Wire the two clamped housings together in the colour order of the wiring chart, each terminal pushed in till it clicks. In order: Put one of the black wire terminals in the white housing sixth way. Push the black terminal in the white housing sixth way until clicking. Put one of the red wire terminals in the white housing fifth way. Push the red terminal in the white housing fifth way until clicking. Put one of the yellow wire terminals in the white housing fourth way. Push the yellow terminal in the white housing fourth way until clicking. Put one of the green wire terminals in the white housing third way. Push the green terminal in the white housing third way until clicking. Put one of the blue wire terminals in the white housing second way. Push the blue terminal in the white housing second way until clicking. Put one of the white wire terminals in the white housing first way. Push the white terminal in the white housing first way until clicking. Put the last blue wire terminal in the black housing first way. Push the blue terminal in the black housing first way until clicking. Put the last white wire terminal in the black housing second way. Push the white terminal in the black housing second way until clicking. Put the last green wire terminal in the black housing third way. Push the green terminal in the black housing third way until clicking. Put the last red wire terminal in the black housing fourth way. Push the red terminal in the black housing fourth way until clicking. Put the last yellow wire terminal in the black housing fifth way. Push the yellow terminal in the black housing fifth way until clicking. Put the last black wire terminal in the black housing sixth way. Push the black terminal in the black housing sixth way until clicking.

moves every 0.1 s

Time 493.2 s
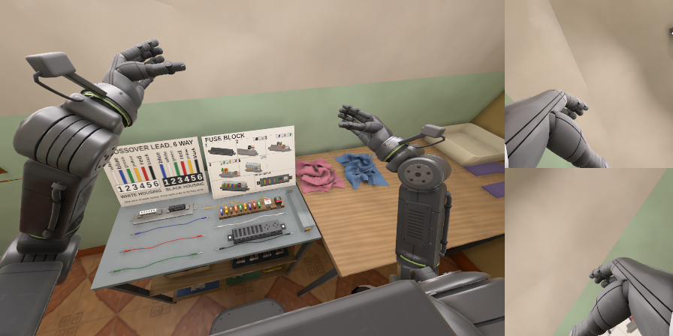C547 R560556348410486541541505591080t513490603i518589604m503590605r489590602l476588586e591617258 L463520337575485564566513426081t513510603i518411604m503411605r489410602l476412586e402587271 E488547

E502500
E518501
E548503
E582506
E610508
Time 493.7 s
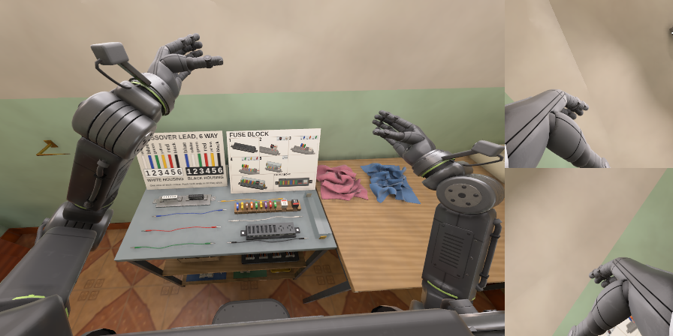C548 R583555334421486559559505580080t513490603i518589604m503590605r489590602l476588586e595617239 L486520343587485547549513414081t513510603i518411604m503411605r489410602l476412586e412587292 E500548

E621509
E614508
E589506
hold
hold
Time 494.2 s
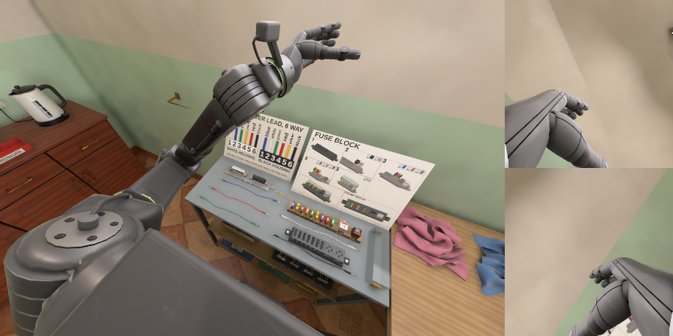C550 R622555284458486590590505543080t513490603i518589604m503590605r489590602l476588586e588616195 L541519337599485500502513401081t513510603i518411604m503411605r489410602l476412586e452586327 E528550

hold
hold
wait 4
Li499500500m500508500r500503501
Li497500500m500529494r500520500l501510505
Li496500500m501547476r501549484l504536503
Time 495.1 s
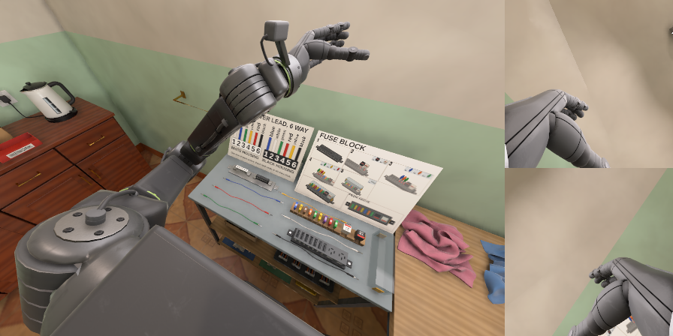C550 R623555282460486590591505541080t513490603i518589604m503590605r489590602l476588586e587616193 L543519337599485499500513401081t513510603i517411604m503421605r489416603l477414587e453586328 E529550

Li496500500m502542464r502551462l506553484
Lm502524467r502534457l505543462
Lr501511471l502519462
Lm500502493l501503480
Lm500500495r500500498
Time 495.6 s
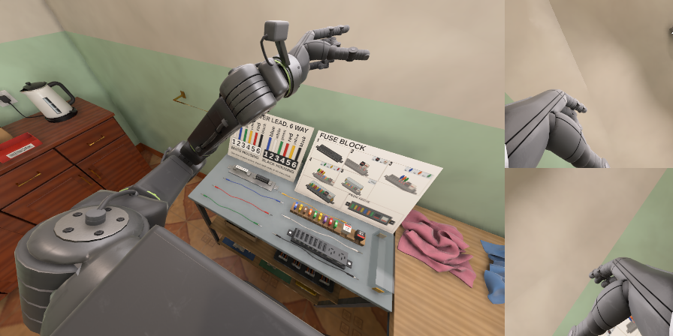C550 R623555282460486590591505541080t513490603i518589604m503590605r489590602l476588586e587616193 L543519337599485499500513401060t513511603i513412604m505463566r491467559l482467553e453586328 E529550

R496502500500499497500 L499504499500500501500t500497501i500504501r500499496l500500497
R487510504500498487500 L499517499502500504500t500492501i500509498
R478518507500496476500 L499533498503501508500t500489497i500512492
R471524510500495468500 L499551498505501513500t500489493i500510489e469515487
R467527511500494465500 L499564497506501516500t500489488i500509488e462515484
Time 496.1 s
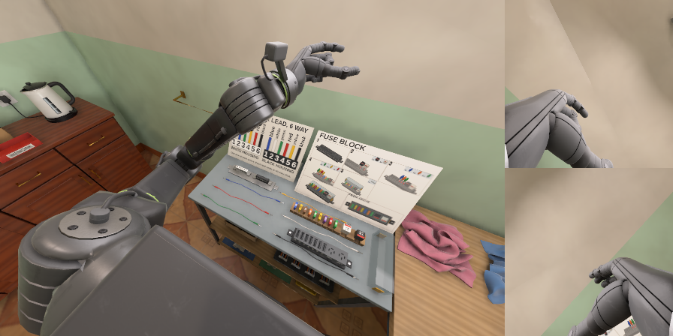C550 R618560284455495589589487544080t513490603i518589604m503590605r489590602l476588586e584617190 L543528336600492498499515401042t513499602i513427598m505463562r491466556l482467550e449590326 E529550

R467528511500493465500 L500574497507501519500t500490489i500510493e460515482
R467528511500493464500 L500578497507501520500t501488492i501510496e461514481
R467528511500493464500 L500581496507502521500t501489496i501509499e464511481
R467528511500494464500 L499581494508502522500t501491499i502511500e467509482
R467528511500494464500 L496581491508502523500t501490500i501505500e470506483
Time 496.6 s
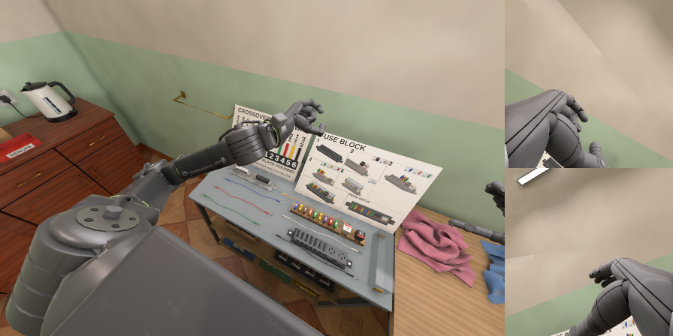C550 R605572288450518585568448552080t513490603i518589604m503590605r489590602l476588586e580618186 L544559335598519497492524403018t514483590i514441592m505463562r491466555l482467550e434595318 E529550

R466528511500494464500 L493580488509502525500i500505500e474504484
R466528511500493464500 L490579485509502526500t500494500i500504500e476502486
R465528511499493464500 L487578481510502527500t499500500i500502500e480502487
R466528511499493464500 L484576477510502528500t500498498i502509497m500500499r500500499l500500499e482502488
R465528511499493463500 L481574473510502529500t500502500i500501500m500501500r501500500l501500500e486503488
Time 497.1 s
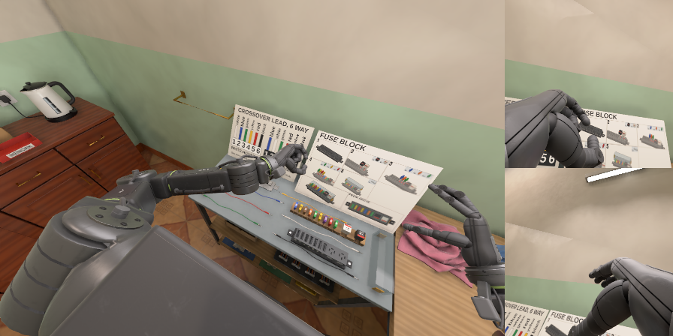C550 R592584293458542581530423556080t513490603i518589604m503590605r489590602l476588586e577619186 L540592330585552499480531407008t514476591i515448591m505463562r491466555l482467550e425597312 E529550

R465528510500493464500 L478572470511502531500t500499499i500502499m500501500e489504488
R465528510500493464500 L475570467511502532500t500500501i499497501m500500501r500500501e492507488
R465529510500493464500 L473569465511502532500t500498501e495510486
R465529511500493464500 L472568464511502532500e499514485
R465529511500493464500 L473569464511502531500t500499500e502518482
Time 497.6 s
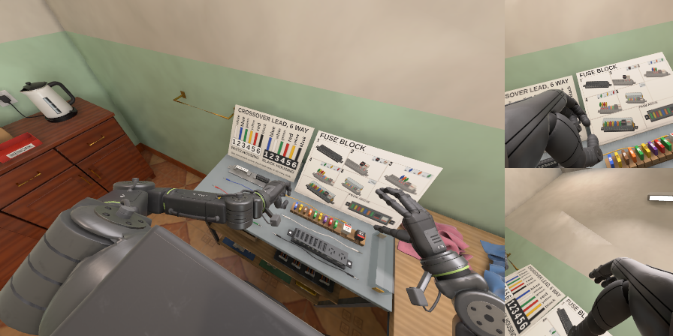C550 R578596298477558578484419556080t513490603i518589604m503590605r489590602l476588586e577619186 L529622317557582508464533413006t514474591i515448591m505464563r492466556l483467550e421601306 E529550

R465529510500493464500 L474570465510502529500e504520480
R465529510499494464500 L478570469509502525500e506521479
R464529510499494464500 L482568475507502521500e506519480
R464529510500494464500 L489561484e506515484
R468526509500494467500 L494550492
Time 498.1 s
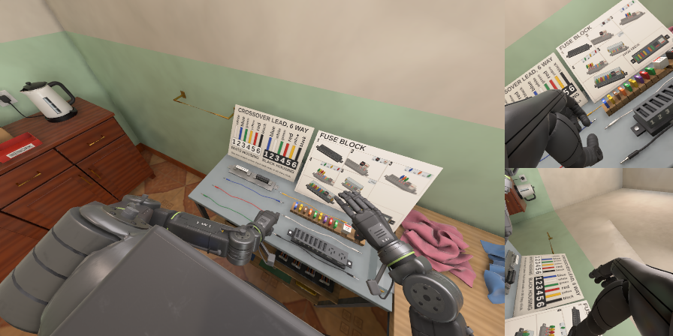C550 R565609302501564576443438553080t513490603i518589604m503590605r489590602l476588586e576620189 L520650307527595518452529417006t514474591i515448591m505463563r492466556l483467550e423608299 E529550

R478518506500495477500 L497531496
R488509503 L498515498500500501500
hold
L500501499
hold
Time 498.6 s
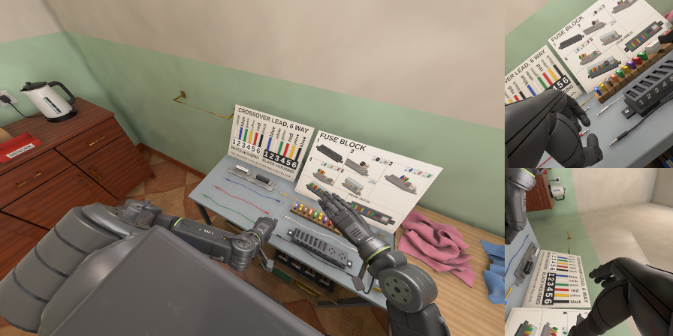C550 R560613304511563577429451551080t513490603i518589604m503590605r489590602l476588586e575621191 L520658306525595518451528418006t514474591i515448591m505463563r492466556l483467550e424610296 E529550

hold
hold
hold
R499499498 L499498499
hold
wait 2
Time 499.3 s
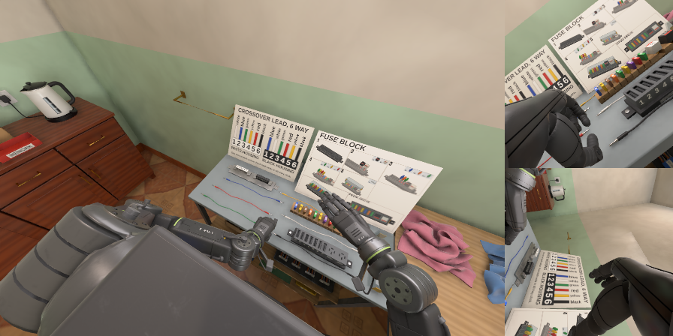C550 R560613304511563577429450551080t513490603i518589604m503590605r489590602l476588586e575621190 L519658306525595518451528418006t514474591i515448591m505463563r492466556l483467550e424610297 E529550

L509508498495499507500t500499500i500501501
L518517498491499514500t500498499i500502500m500500499r500500499
L524523497488499518500t501494498i501505498m500500498r500500498l500500499
L524525497487499518500t500499500i500500499m500500499r500500499l499500500
L518523497489499515500i500499500m500500501
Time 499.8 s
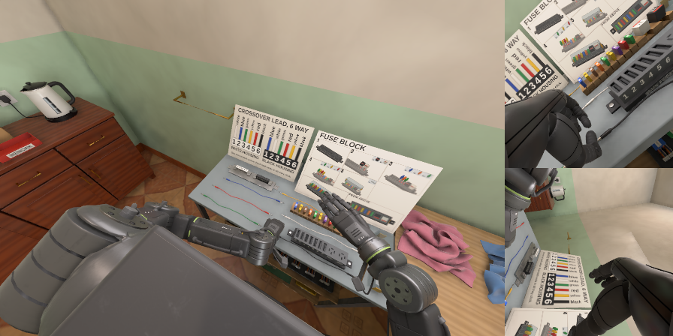C550 R560613304511563577429450551080t513490603i518589604m503590605r489590602l476588586e575621190 L526665305507600506449509414001t515471590i515450591m505464561r492466555l482467550e434614297 E529550

L512520497492499511500r500500501l500500501
L506517497t500502500m500500501e516504502
L503514498t500501500e509502501
L501512499
L500509500
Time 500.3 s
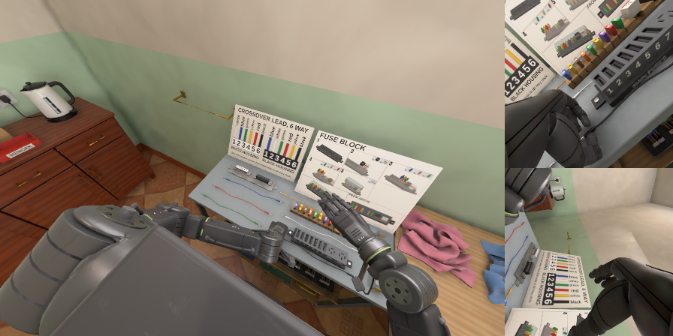C550 R560613304511563577429450551080t513490603i518589604m503590605r489590602l476588586e575621190 L528672304500600500449500414004t514473590i515449591m505464563r492466556l482467550e442616298 E529550

L499506500
hold
L499501499
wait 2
L500500499
L500501499
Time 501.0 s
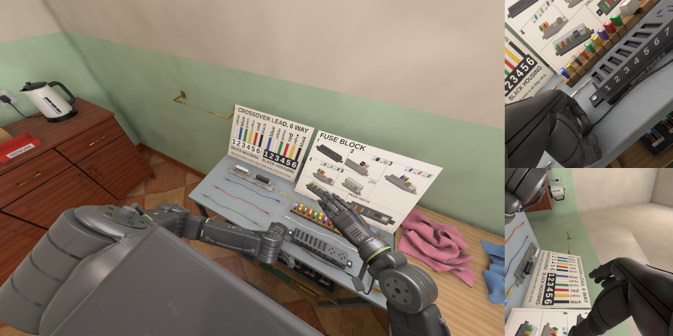C550 R560613304511563577429450551080t513490603i518589604m503590605r489590602l476588586e575621190 L528673304500600500449500414004t514473590i515449591m505464563r492466556l482467550e442616297 E529550

hold
hold
hold
Li499499501
L499501500
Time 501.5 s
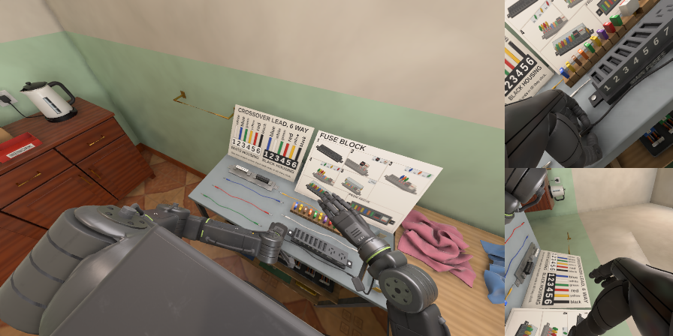C550 R560613304511563577429450551080t513490603i518589604m503590605r489590602l476588586e575621190 L528674304500600500449500414004t514473590i515449591m505464563r492466556l482467550e442616297 E529550

L499502500
Li499498502
hold
hold
hold
Li499497503
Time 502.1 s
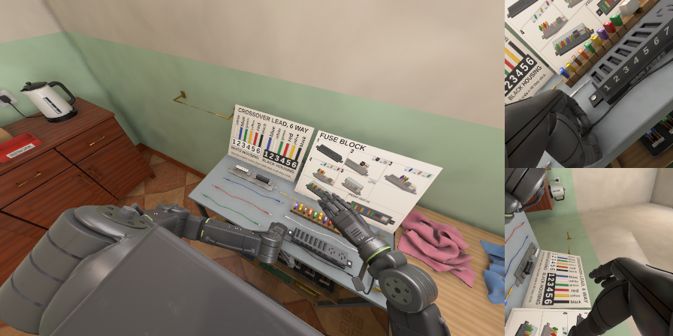C550 R560613304511563577429450551080t513490603i518589604m503590605r489590602l476588586e575621191 L528674305500600500449500414004t514473590i515450591m505464563r492466556l482467550e442616297 E529550

hold
hold
Li499496503
Lt500499500i499498502
Lt500495500i500504501
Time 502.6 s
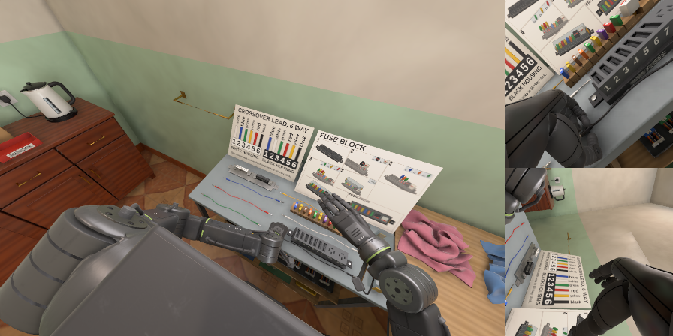C550 R560613304511563577429450551080t513490603i518589604m503590605r489590602l476588586e575621191 L528674305500600500449501414004t514473590i515449591m505464563r492466556l482467550e442616297 E529550

L499501499
Lt500496500i500499500
Lt500497500
Lt500497500
Lt500497500
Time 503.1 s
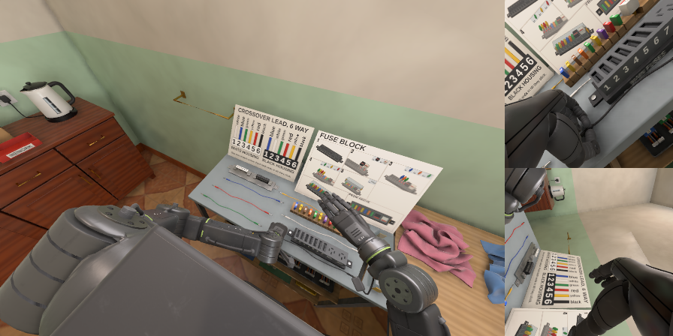C550 R560613304511563577429450551080t513490603i518589604m503590605r489590602l476588586e575621190 L528674305500600500449500414000t514467591i515450590m505464563r492466556l482467550e442616297 E529550

Lt500496500
Lt500499499i500501501m500500499r500500499l500500499
Lt500498498i500504500m500500497r500500498l501500498
L500499500t501495496i501506498r500500497
L499496499t502488492i502512494m500500497l501500498
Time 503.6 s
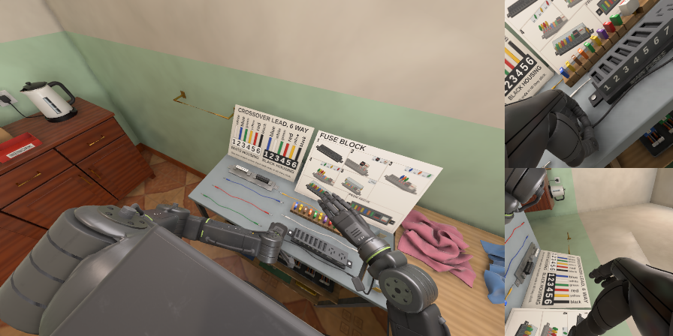C550 R560613304511563577429450551080t513490603i518589604m503590605r489590602l476588586e575621190 L528674305500600500449500414000t515463589i516453590m505464560r492466554l482467549e442616297 E529550

L499492499t504482487i504517489m500500497r500500498l500500498
L499488499t502487491i502513492r500500498l501500498
L500486500t501491494i500509495m500500497r500500498l500500498
L500484500t501496498i500504499r500500498l500500498
L497482502500500499500t500501501i499499501m500500497r500500498l500500498
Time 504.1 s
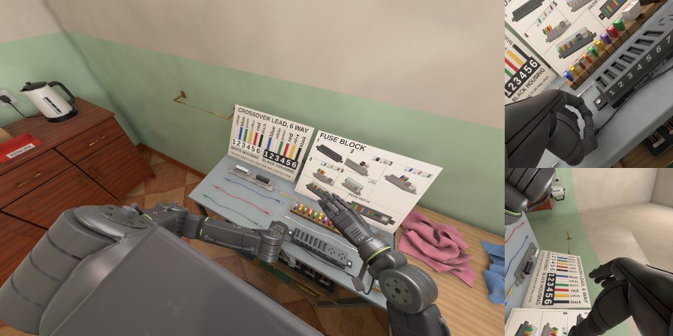C550 R560613304511563577429450551080t513490603i518589604m503590605r489590602l476588586e575621190 L528670305500600500449500414000t515462589i519455590m505463556r492467551l482467546e442616298 E529550

L486482509500497495500i497498501r500500498l500499498
L473483518501493489500i499499500m500499499r500499499l500499499
L457483529501488483500m500499501l500499500e444475503
L446482537502485479500t501495497i501505497m500500502r500499501l500500501e433465502
L438480543502483476500t502487490i502513491l500500501e427455499
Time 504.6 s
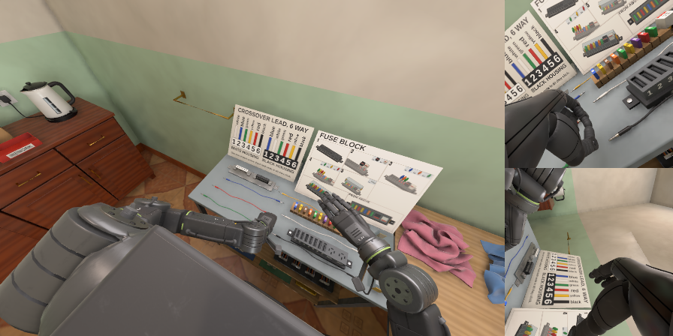C550 R560613304511563577429450551080t513490603i518589604m503590605r489590602l476588586e575621190 L517663312515599502459508409000t515463589i516453591m505463555r492466549l482466545e426609299 E529550

L434479546502482473500t504480484i504519485m500501500r499499500l500499500e429449495
L434478549502481471500t503485489i503515490m500500498r500500498l500499498e436445493
L437479550501480470500t502490493i502509494r500499498e447447492
L444481552500480470500t501495496i501505497m500500498r500499498e460454493
L450483553499480470500t501500499i501500500m500500498r500499498l500499498
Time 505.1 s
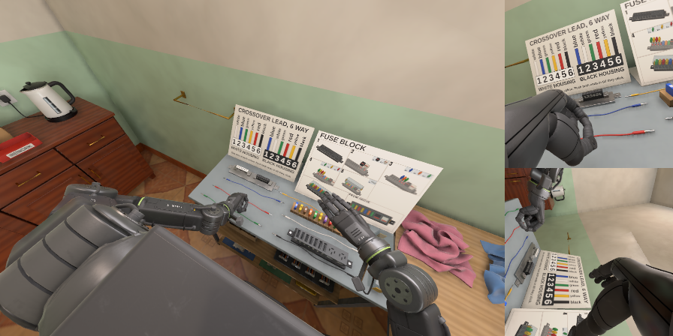C550 R560613304511563577429450551080t513490603i518589604m503590605r489590602l476588586e575621190 L494654332550586512490520402000t514462589i516454590m505463554r492465548l482465543e402589297 E529550

L458485554498480469500t500502500i500498501m500499498l500499499
L465487554496480469500i500498501m500499500r500500501l500500501
L473489554495480469500t500501500m500500503r500500502l501501502e496509483
L480490554494480469500t501496498i501504498m500501504r500501503l501501503e503531470
L484492554494480469500t503487492i503512492e512549460
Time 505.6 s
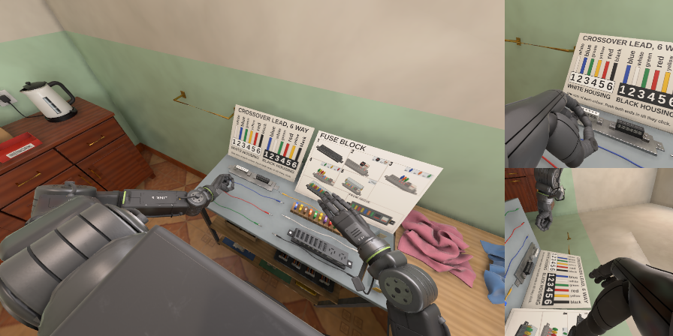C550 R560613304511563577429451551080t513490603i518589604m503590605r489590602l476588586e575621190 L482648355576560525524511403000t514463589i516453591m505463555r492465549l482466544e398586292 E529550

L486494554494480469500t500501502i500502501m500500507r500501507l500502506e523557460
L489495554494479469500t500503502e535559467
L492497553494479469500l500501504e546558475
L496499551496478469500t501500499i501501499e559558481
L499501549498477470500t502490493i502510493m500500499r500500498l500499499e573557483
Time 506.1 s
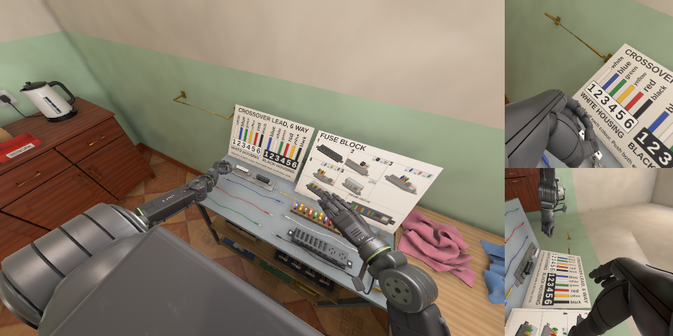C550 R560613304511563577429451551080t513490603i518589604m503590605r489590602l476588586e575621190 L478645377586528544548488413000t514465590i516454592m505463562r492466556l482467550e411608280 E529550

L503505543502475472500t504482486i504516486m500500497l501500498e597558481
L506510536505474476500l501500498e624552480
L510516524508474483500t503488491i503511491m500500497r500500498l501500498
L513521512509476489500t502493495i502507495m500500497r500500498l500500498
L516522502508479493500t501498498i501502498r500500498l500500498e627498501
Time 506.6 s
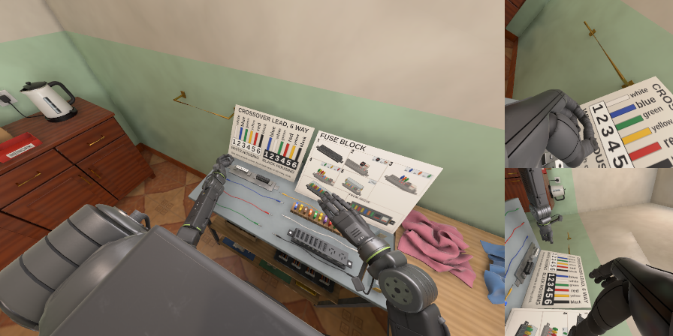C550 R560613304511563577429451551080t513490603i518589604m503590605r489590602l476588586e575621190 L477647393571498571568476431000t514463588i516455590m506463558r492466552l483467547e455626275 E529550

L517520497507484495500t500502501i500498501m500500497r500500498l500500498e595488508
L514512496504489497500r500500498l500500498e557488508
Lt500502501i500498501l500499499
L504501499t501496497i501504497m500500501r499499499
Lt503487491i503512491
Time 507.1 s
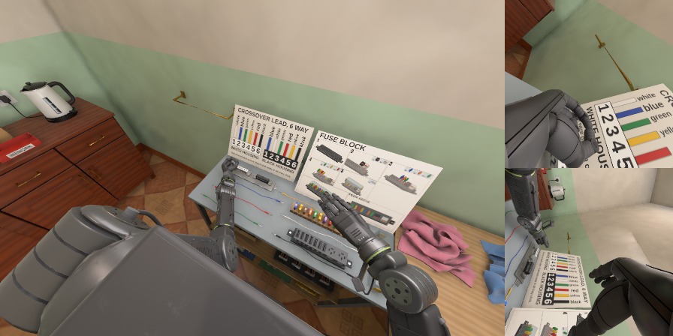C550 R560613304511563577429450551080t513490603i518589604m503590605r489590602l476588586e575621190 L480652393560491580577477440000t514465589i516454591m506463555r492466550l482466545e478623276 E529550

Lt504481485i504518485m500499500r500499499
Lt504484488i504515489m500500498r500500498l500500499
L497495493501502503500t503487491i504512491r500500499
L494488482501505508500t501498497i501503497m500501503r500500502l500500501e476511475
L497482469501509515500t500510502i500493502r500501506l500501505e459515459
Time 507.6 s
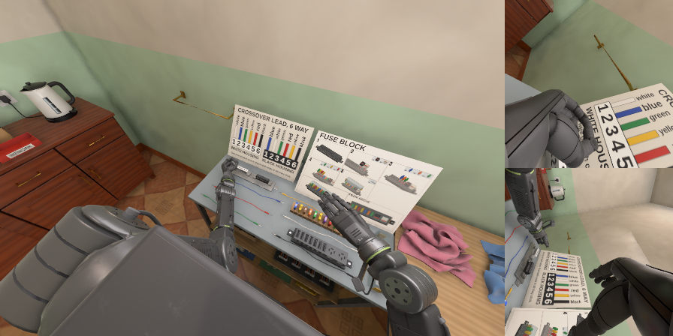C550 R560613304511563577429450551080t513490603i518589604m503590605r489590602l476588586e574621190 L480651391561493579577480439000t514463588i516455589m506463555r492465549l482466544e477624274 E529550

L505481457501513521500t500514503i499489503m500500507r500501505e446514450
L515482450502516526500t500512503i499490503r500500503e441509450
L523486446502518528500t500506501i499495501m500500504r500500502
L528489446502520529500t500501500l500500501
L530491447502520529500i500501500
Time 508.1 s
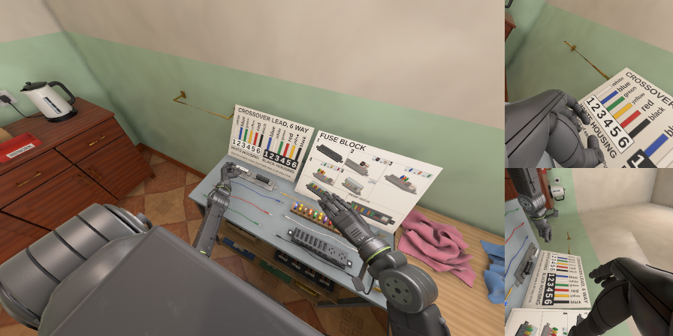C550 R560613304511563577429450551080t513490603i518589604m503590605r489590602l476588586e575621190 L486645373574515566566505425009t514476590i515445592m506464562r492466555l482467549e456628256 E529550

L530493448502520529500t500499500
L530496447502520530500i500501500
L530499447502520530500i500501500
L529502447502519530500
L529505447502519530500t500499501i500501500
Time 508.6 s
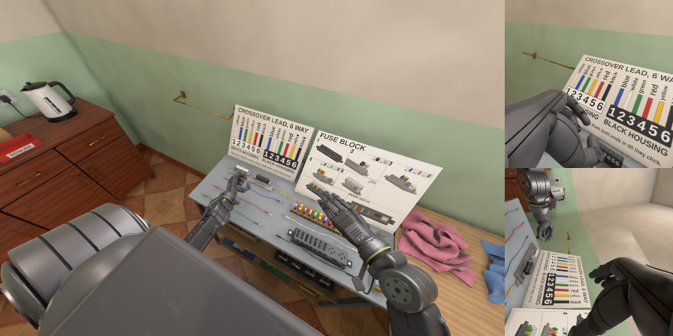C550 R560613304511563577429450551080t513490603i518589604m503590605r489590602l476588586e575621191 L498645352576546547538528412007t514475590i515446592m506464562r492466555l482467550e435623248 E529550

L528508447501519530500
L527511446501520530500
L526513446501520530500t500499500
L526516445501520530500
L526517445501519530500e485494522
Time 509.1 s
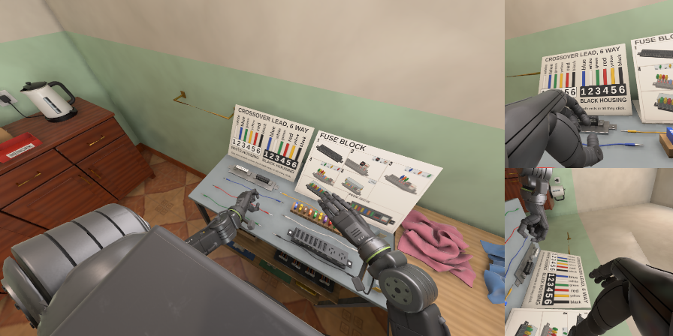C550 R560613304511563577429450551080t513490603i518589604m503590605r489590602l476588586e575621190 L509650331560574530501537407006t515474591i515447592m506464562r492466555l482467550e422618252 E529550

L526518446501519530500
L526519446501519530500
L524518450501518528500
L522517454501517525500
L516512466501513519500
